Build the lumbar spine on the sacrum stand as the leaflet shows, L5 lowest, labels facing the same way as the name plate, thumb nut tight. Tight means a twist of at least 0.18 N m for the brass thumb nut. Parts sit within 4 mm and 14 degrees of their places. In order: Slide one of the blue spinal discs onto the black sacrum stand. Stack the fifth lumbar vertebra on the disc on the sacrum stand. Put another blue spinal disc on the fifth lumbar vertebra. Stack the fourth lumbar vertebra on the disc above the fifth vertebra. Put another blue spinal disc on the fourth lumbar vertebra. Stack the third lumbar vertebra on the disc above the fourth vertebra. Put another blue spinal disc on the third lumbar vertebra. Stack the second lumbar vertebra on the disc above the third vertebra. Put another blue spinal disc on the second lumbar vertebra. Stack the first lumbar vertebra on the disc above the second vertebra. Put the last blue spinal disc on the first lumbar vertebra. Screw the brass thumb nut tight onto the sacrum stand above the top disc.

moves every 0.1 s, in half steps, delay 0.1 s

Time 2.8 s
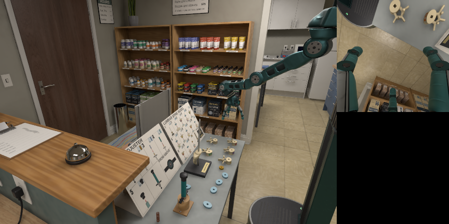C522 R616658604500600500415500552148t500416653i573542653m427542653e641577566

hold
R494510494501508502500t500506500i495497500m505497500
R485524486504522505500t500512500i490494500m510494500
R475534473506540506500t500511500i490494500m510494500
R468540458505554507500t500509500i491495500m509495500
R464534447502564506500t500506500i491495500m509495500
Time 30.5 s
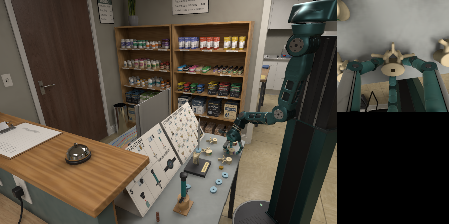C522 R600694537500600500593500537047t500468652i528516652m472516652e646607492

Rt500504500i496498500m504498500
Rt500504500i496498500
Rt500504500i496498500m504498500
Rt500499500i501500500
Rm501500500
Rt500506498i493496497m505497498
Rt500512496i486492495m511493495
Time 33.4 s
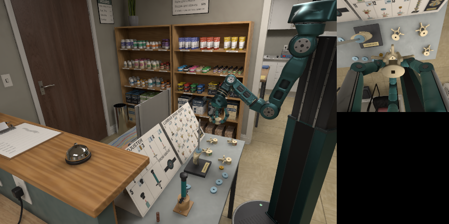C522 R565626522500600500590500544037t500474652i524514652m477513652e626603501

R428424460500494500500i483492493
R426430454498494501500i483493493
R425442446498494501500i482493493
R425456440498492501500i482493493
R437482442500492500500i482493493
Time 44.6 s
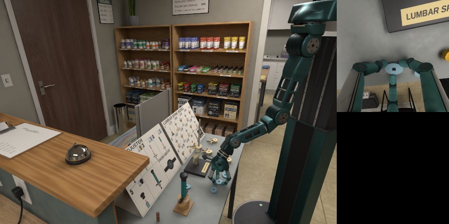C522 R560695467500600500592501540033t500477652i522513651m477513651e634606484

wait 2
R503498501
R503486503
R501460502
R501432502
R500408506500498500500
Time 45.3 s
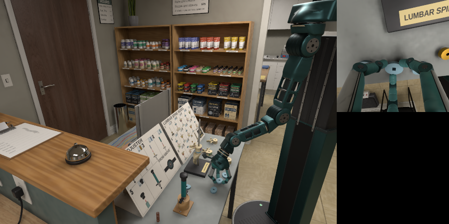C522 R561692467500600500592500540033t500477652i522513652m477513651e636607484

R500394511500496500500
R499388515502494499500
R498388518501494497500
R495386523499494498500
R495388527499492498500
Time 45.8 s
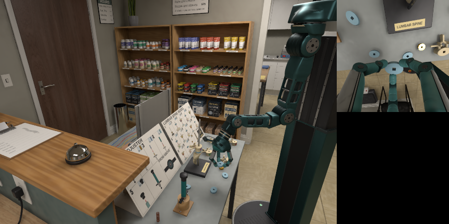C522 R561665470500600500590500543033t500477652i522513652m477513651e643607486

R494388530502492499500
R491390533502492499500
R486392539499490498500t500507498i490495496
R483394542499490498500
R477396549499490498500
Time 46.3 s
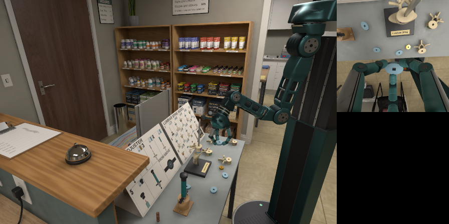C522 R559634479499600500587501550033t500477652i522513652m477513651e632606487

R470400553501490497500
R459410557501488497500
R449422559502486499500
R442450552500486500500
R443476542500488500500
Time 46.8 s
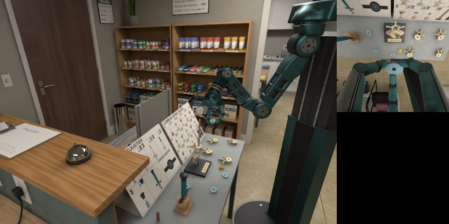C522 R549611493499600500581500559033t500477652i522513652m477513651e609597495

R456492526500492500500
R471498515500494500500
R487500507
hold
Ri490496496m510495496
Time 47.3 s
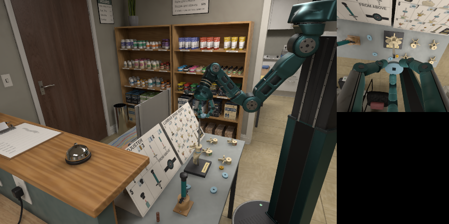C522 R541609498500600500577500563033t500477652i522513652m477513651e604594498

R500500500i490496496m510495496
R498502501i490496496m510495496
R489504504i490496496m510495496
R479508507i490496496m510495496
R479512507i490496496m511495496
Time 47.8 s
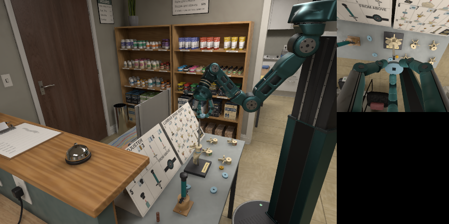C522 R539610499500600500577500563033t500477652i522513652m477513651e604593498

R485514505i490496496m511495496
R492514503t500507497i490496496m510495496
R498510501i489496496m511495496
R502510499i489496496m511495496
R502510499i489496496m511495496
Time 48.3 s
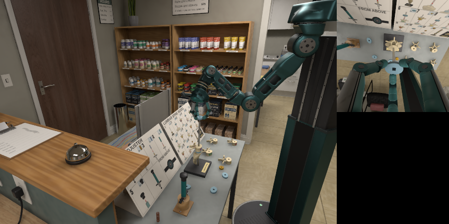C522 R537613500500600500577500563033t500477652i522513651m477513652e603593498

R500510500i489496496m511495496
R500510500i489496496m511495496
Rt500504499i493498498m507497498
Ri493498498m507497498
R500500500i493498498m508497498
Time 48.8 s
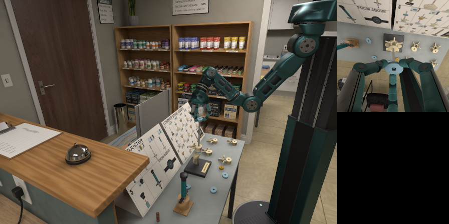C522 R537615500500600500577500563034t500477652i522513652m477513652e604594498

Ri493498497m508497497
R500502500i492498497m508497497
R500508500i492498497m508497497
R500516500t500505498i493498498m508497498
R500522500i493498498m508497498
R500524500i493498498m508497497
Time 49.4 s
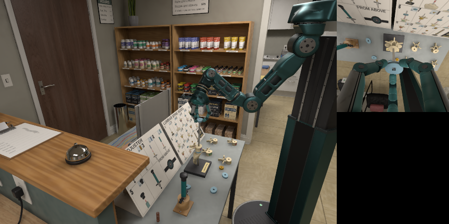C522 R537617500500600500577500563034t500477652i522513652m477513652e605594498

R500536500i492498498m508497497
R500548500i492498498m508497497
R502556499t500504498i492498497m508497497
R500556500i492498497m508497497
R500550500i492498497m508497497
